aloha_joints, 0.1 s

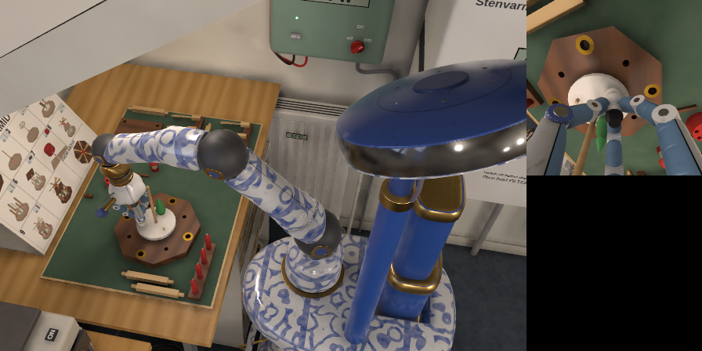R joints -16 31 -28 92 13 65 36, 527 -45 901, -9 -4 -100, 63 -78 -3, 11, tips 0 -15 146, 13 6 146, -10 6 146. Torso joints 447. Base. Camera 52 721 2062, 12 -63 -77, -98 -19 0
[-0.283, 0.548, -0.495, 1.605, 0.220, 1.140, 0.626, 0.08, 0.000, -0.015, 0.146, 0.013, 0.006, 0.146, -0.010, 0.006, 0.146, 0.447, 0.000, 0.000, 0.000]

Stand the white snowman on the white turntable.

[-0.284, 0.548, -0.495, 1.605, 0.219, 1.140, 0.626, 0.00, 0.000, -0.008, 0.143, 0.004, 0.000, 0.141, -0.003, 0.002, 0.143, 0.447, 0.000, 0.000, 0.000]
